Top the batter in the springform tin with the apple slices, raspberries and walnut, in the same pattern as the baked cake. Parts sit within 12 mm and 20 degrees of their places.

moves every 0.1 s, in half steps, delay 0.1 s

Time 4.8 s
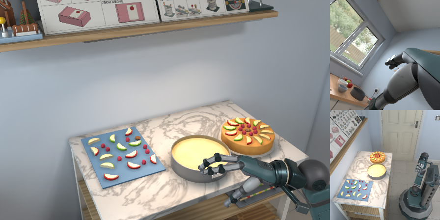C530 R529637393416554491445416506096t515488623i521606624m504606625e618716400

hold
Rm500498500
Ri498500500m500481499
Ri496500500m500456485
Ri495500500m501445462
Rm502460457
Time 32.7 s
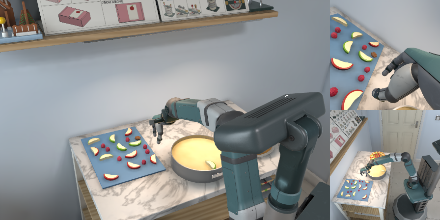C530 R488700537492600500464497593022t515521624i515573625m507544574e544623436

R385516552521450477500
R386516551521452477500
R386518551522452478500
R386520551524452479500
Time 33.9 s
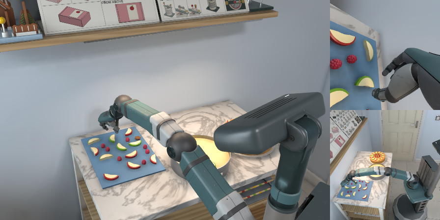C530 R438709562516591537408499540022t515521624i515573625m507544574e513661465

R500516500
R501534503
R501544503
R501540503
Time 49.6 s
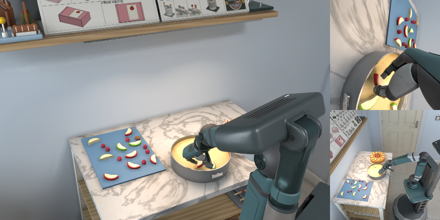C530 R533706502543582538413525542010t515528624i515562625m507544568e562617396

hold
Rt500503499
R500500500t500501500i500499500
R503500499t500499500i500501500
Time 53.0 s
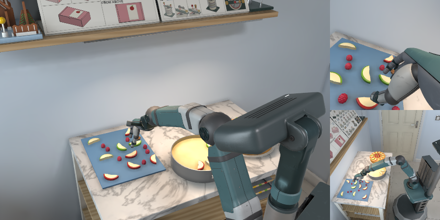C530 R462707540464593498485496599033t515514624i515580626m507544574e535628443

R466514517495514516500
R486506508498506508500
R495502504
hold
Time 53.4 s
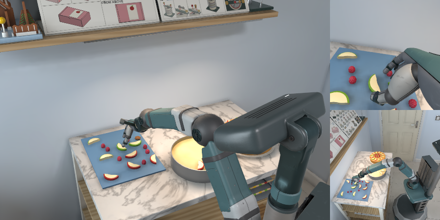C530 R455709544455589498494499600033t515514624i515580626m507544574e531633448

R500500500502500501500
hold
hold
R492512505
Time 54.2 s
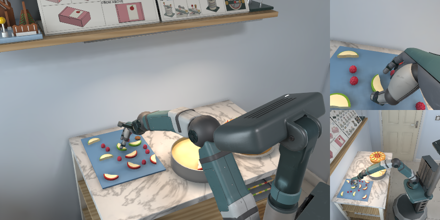C530 R452714546455589498493499600033t515514624i515580626m507544574e528636450

R493526503
R500516500
R502508501
hold
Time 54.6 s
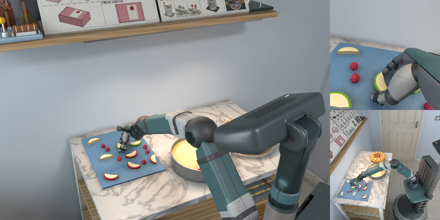C530 R451719547454589498493499600033t515514624i515580626m507544574e526638453

R500502500
Rt500507500i500494500
Rt500513500i500488500
Ri500488500
Rt499511500i500487500
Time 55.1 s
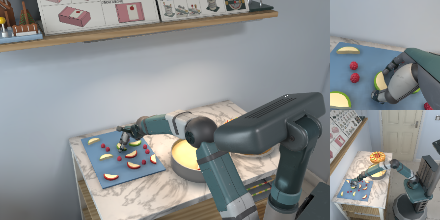C530 R451719547454589498493499600024t516519624i515574626m507544574e526638453

Rt500509500i500494500
Rt499503500i500494500
Rt500501499i501495499
Rt500501499i501494498m500500497
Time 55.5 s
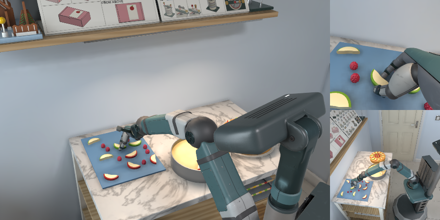C530 R451719546454589498493499600011t516528625i515565626m507544574e526638453

Rt500505499i501492498
Ri501494499m500500497
Ri500495499m500500497
hold
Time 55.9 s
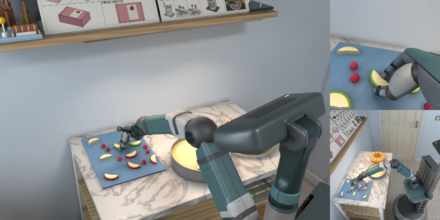C530 R451719547454589498493499600011t516527625i516562626m507544571e526638453

hold
R500490500
R505474499
R524454498497506501500
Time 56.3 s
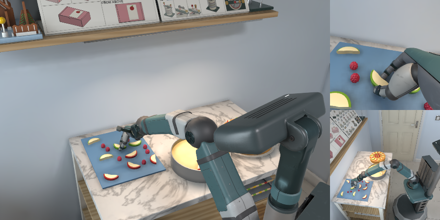C530 R451719546454589498493499600011t515527625i515562626m507544569e526638453

R548442498493512503500
R576444497492520505500
R599456494490526506500
R614466493487530506500
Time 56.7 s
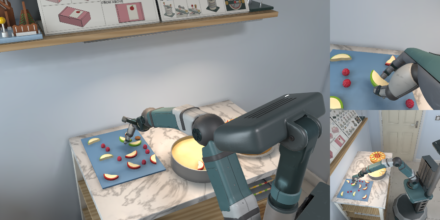C530 R460708546452588499501502600011t515527625i515562626m507544569e532632448

R618474494487532506500
R620482495489532507500
R621486493489534507500
R622488494489534507500
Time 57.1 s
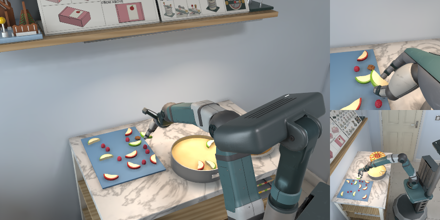C530 R483702544447585502523511597011t515527625i515562626m507544569e543625439

R622490494489536507500
R622492494488536509500
R621494493489536507500
R615496494490536508500
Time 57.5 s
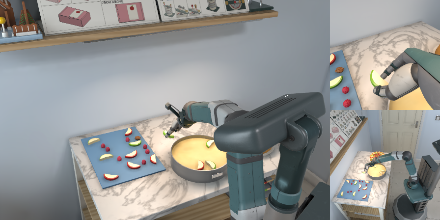C530 R508699543443582510545521587011t515527625i515562626m507544569e551621432

R605500495493532508500
R578504498494524506500
R549504499496514502500
R525504501497506501500
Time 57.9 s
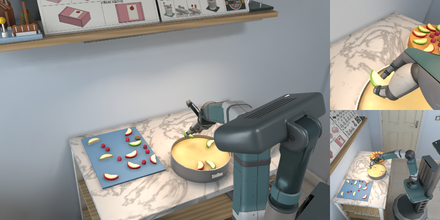C530 R528699542442579518562529573011t515527625i515562626m507544569e555619427

hold
R504500500
R502500501500500500500
R502502501
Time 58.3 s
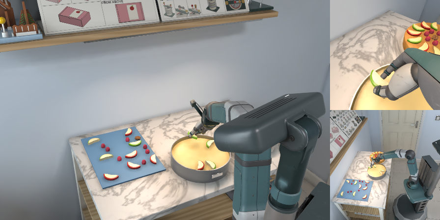C530 R531700542442579519564530571011t515527625i515562626m507544569e556619427

R502516501
R502530501
R501536503
R502534501
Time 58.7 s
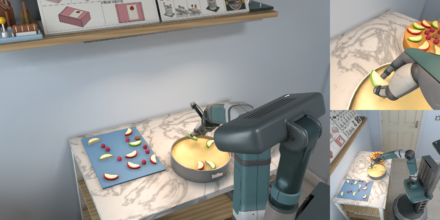C530 R531703542442579519564529571011t515527625i515562626m507544569e556619428

R502526501
R500514500
R500506500
R501502498t501505499i500496499m500500499
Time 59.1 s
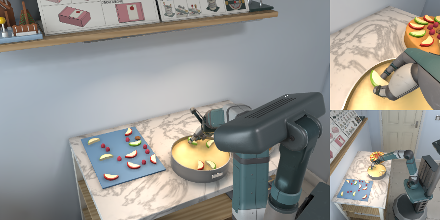C530 R531708542442579519564529571011t515527625i515562626m507544569e556620431

Rt500502500i500499500
R499500497t500499500i500501500m500500501
R497498498t500497500i500503500m500500501
R495498497t500495500i500505500
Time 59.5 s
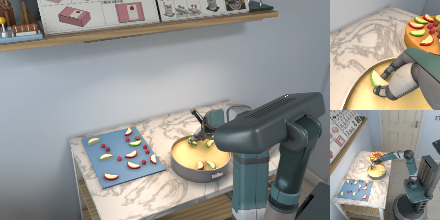C530 R531708542442579519564529571012t515526625i515563626m507544569e556620431

R497498498t500495499i500507499m500500502
Rt500499499i500505499m500499503
Rt500502500i500502500m499499503
Rm499500502
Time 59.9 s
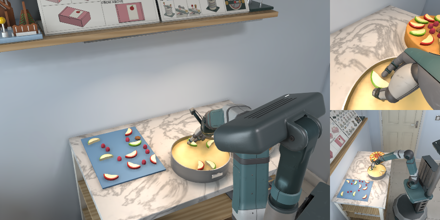C530 R531708542442579519564530571020t515522624i515570625m507544571e555620430

R500498500m500500502
R500488500
R496474500501498498500t500499500m500500501
R477458496501486494500
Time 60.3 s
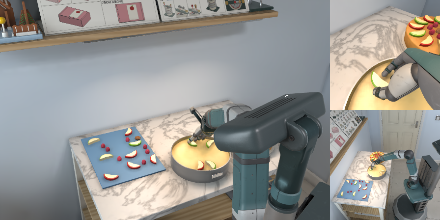C530 R531706542442579519564530571017t515524625i515570626m507543574e556620430

R455452494504472486500
R430462493505456480500
R412480492506446474500
R401496490507440472500
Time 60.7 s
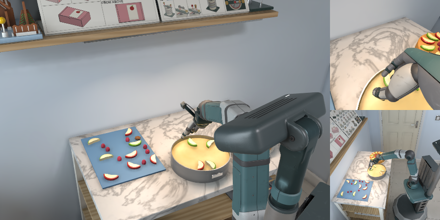C530 R520698540448585508548521585018t515523625i515570626m506543574e554619428

R398504488510438471500
R397510485512440472500
R397512485511440474500
R395516484512440472500
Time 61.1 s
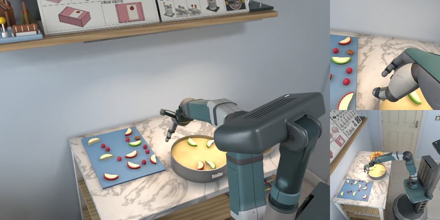C530 R501700537467594496509508599018t515523625i515570626m506543574e550621431

R397518485514440473500
R398520483515442474500
R399522482516442477500
R404524482516446477500
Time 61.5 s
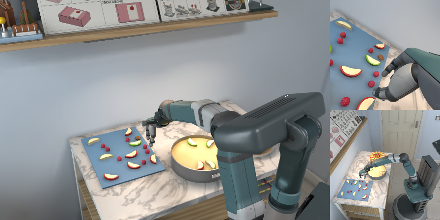C530 R481704534488599495466501594018t515523625i515570626m506543574e542624437

R414522484514452480500
R438518486511466486500
R461514491507478492500
R481508493
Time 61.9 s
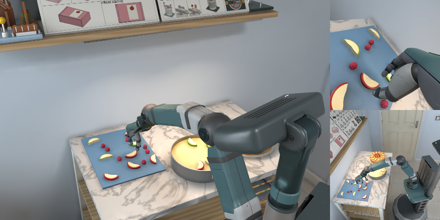C530 R466708532502600503439499579018t515523625i515570626m506543574e535628441

hold
R498500499500500500500
hold
R500500500
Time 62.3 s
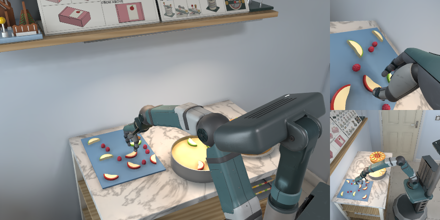C530 R465709532503600504437499578018t515523625i515570626m506543574e533628441

R500502500
R500516500
R500534500
R500542500
R500538500
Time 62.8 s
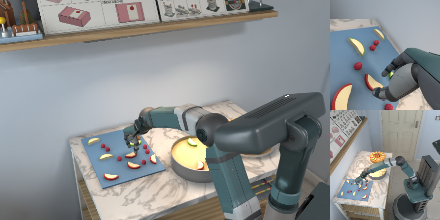C530 R465712532503600504437499578018t515523625i515570626m506543574e533629442

R500530500
R500518500
R500506500
hold
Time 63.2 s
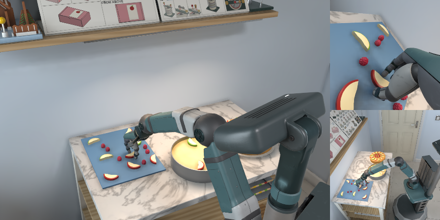C530 R465719532503600504437499578018t515523625i515570626m506543574e531630444

R500500500
Rt500506500i500494500
hold
Rt500506500i500493500
Rt500505500i500495500
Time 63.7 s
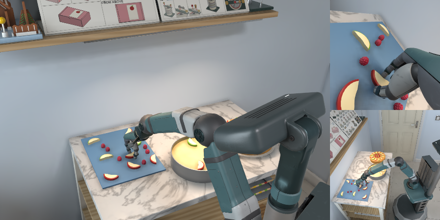C530 R465719532503600504437499578012t515528625i515565626m506543574e531630444

Rt500503499i500495499
Rt501504498i501495498m500500497
hold
Rt500504499m500500497
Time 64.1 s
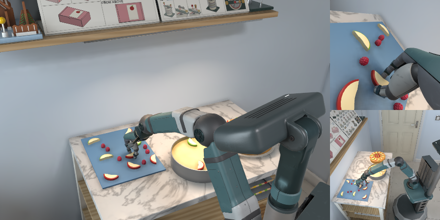C530 R465719532503600504437499578010t515528624i515563626m506543573e531630444

Rm500500497
hold
hold
R500486500
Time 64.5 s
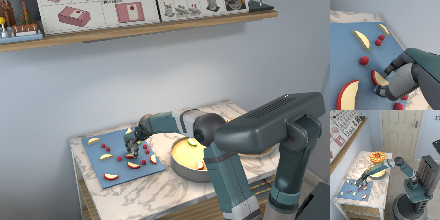C530 R465719532503600504437499578011t515528624i516563625m506544569e531630444

R503470502499504502500
R517446503491514504500
R533432503480528507500
R552436506471546510500
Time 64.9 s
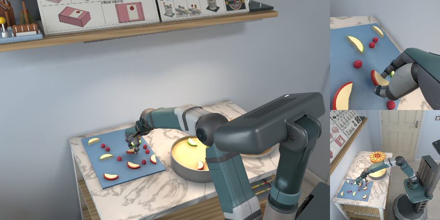C530 R467711532501600499443501582011t515528624i516563625m506543569e533629443

R570452507462562512500
R579470508460570513500
R581478509461572511500
R582484507462574510500
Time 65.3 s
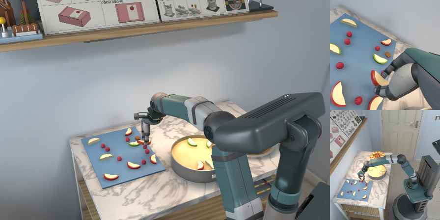C530 R480702532486596476483522596011t515528624i516563625m506543569e538627442

R583490505465574507500
R584494504466576506500
R582494503467576504500
R582496503468578502500
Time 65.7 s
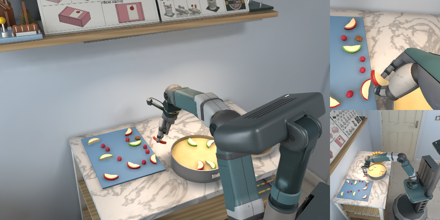C530 R496699532464587467532545583011t515528624i516563625m506543569e543626443

R581498501469578500500
R580498499470578499500
R579498500473578495500
R577500499472578493500
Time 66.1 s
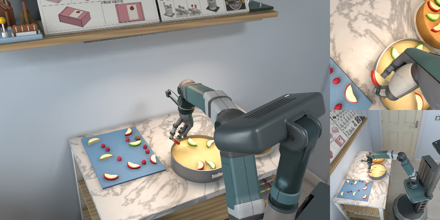C530 R512698532446580475569559542011t515528624i516563625m506543569e547627445

R576502497473578491500
R576502497474578489500
R574500497473578486500
R571502498473576484500
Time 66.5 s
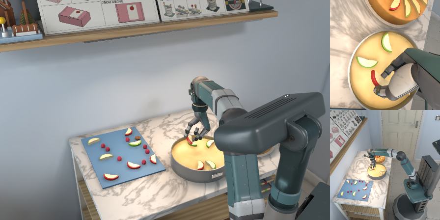C530 R528697533442581493581557486011t515528624i516563625m506543569e551628449

R568502499472576481500
R568502499474576477500t501505499i500497499m500500499
R567504501475574476500
R563504500476568474500
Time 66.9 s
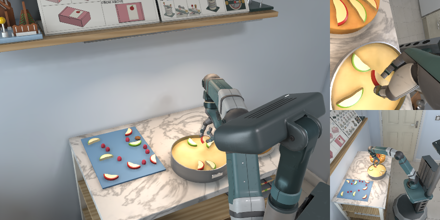C530 R544698533454589506566538435011t515528624i516564625m506544569e554633456

R556506501478560475500
R541506501482544480500
R525506501488528488500
R510504499494512494500
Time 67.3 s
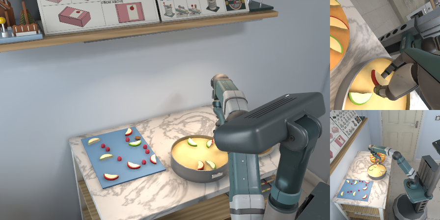C530 R556699533472596507539518410010t515528624i515564625m506544568e558639464

hold
hold
R497500501500500500500
hold
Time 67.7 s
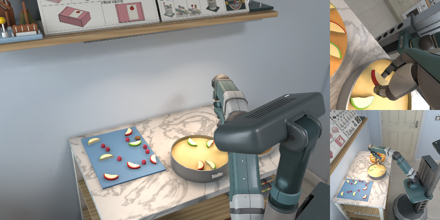C530 R557700533473596506537516408010t515528624i515564625m506544568e558640465

R500502500
R500514500
R500528500
R500536500
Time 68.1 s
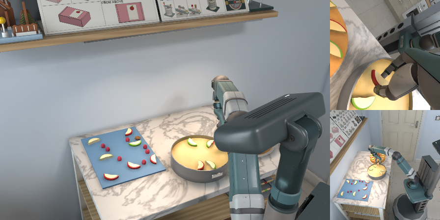C530 R557702533473596506537516408010t515528624i515564625m506544568e558640465

R500536500
R500526500
R498516499t500503499
Rt500501500i500499500
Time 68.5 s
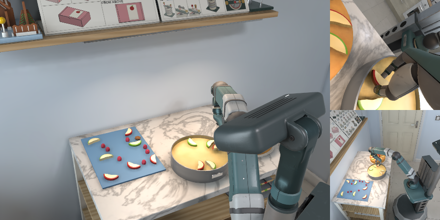C530 R557708533473596506537516408010t515528624i515564625m506544568e558641466

Rt500499500i500501500
Rt500497500i500503500
Rt500495500i500505500
Rt500496500
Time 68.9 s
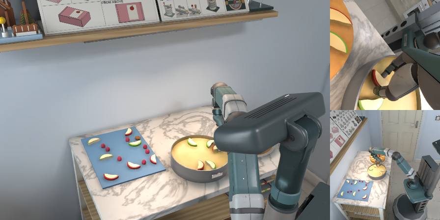C530 R556708533473596506537516408014t515526624i515566625m506544568e558641466

Rt500498500i500503500m500500502
Rm500499503
Rm500500505
Rm500500502
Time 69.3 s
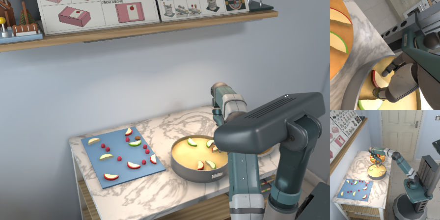C530 R556708533473596506537516408018t515523624i515570625m506543571e558641466

Rm500500502
Rm500501502
hold
R500498500
R500486500
R497472501503496502500t500496500i500504500
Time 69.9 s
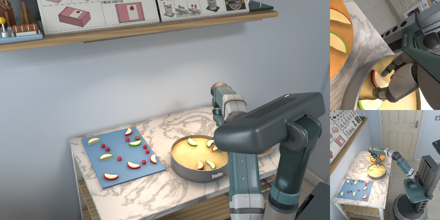C530 R556708533473596506537516408019t515523624i515570625m507544574e558641466

R485460498510478511500
R473456495515460521500
R461464495520442526500
R455478497525432529500
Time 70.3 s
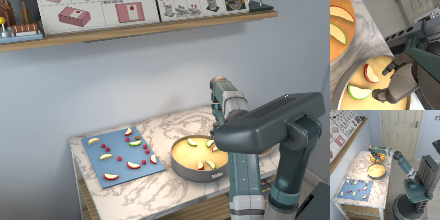C530 R552700532463593507552527419024t515520624i515574625m506544574e557637462

R454488496526426527500
R452492495527424525500
R450496498527422521500
R450498498526422518500
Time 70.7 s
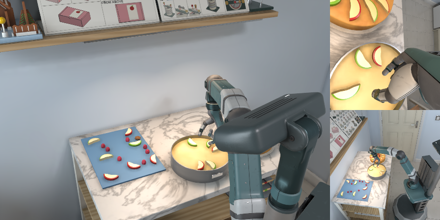C530 R541697531444583498578551463025t515519624i515574625m506544574e555630452

R450500498527420514500
R450502498526420511500
R449502500525422508500
R447502499527420505500
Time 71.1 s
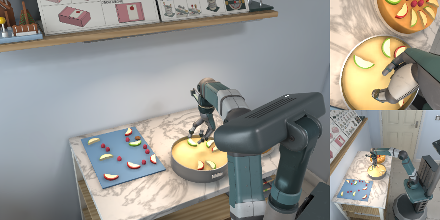C530 R530697530443579479577561520025t515519624i515574625m506544574e553626445

R445502498527420502500
R446502496528420500500
R446506496528422496500
R445506495529422494500
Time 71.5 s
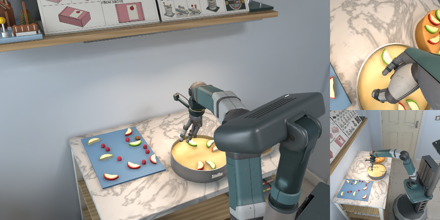C530 R519698529459584466549552570025t515519624i515574625m506544574e551624440

R443504494530422492500
R442506491531422491500
R442506491532424489500
R442508491534424486500
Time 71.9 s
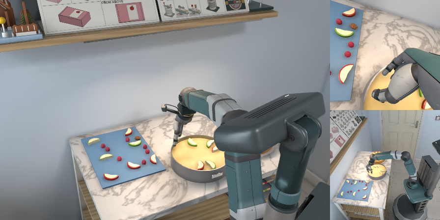C530 R509700528484594469503532595025t515519624i515574625m506544574e549622436

R443510490535426484500
R443512487536426482500
R442514484537428480500
R444518485538430479500
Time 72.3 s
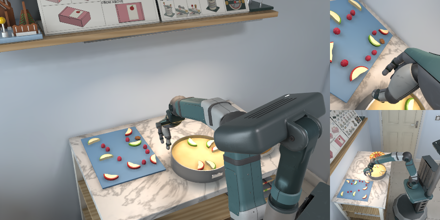C530 R498702527507599492454511588025t515519624i515574625m506544574e547621431

R448522485538436479500
R454524487536444482500
R467524489527460486500
R479522492517476491500
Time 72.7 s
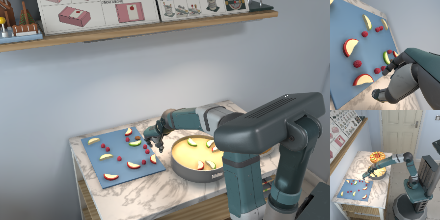C530 R489707526518595524421500561025t515519624i515574625m506544574e546620429

R490514497
hold
R498500499500500500500
hold
R498504499
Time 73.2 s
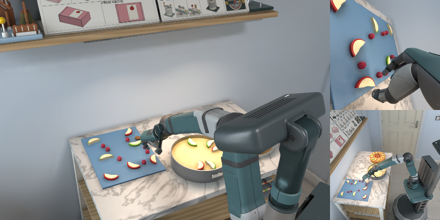C530 R487709526519593531417499555025t515519624i515574625m506544574e545621429

R500518500
R500534500
R500542500
R500540500
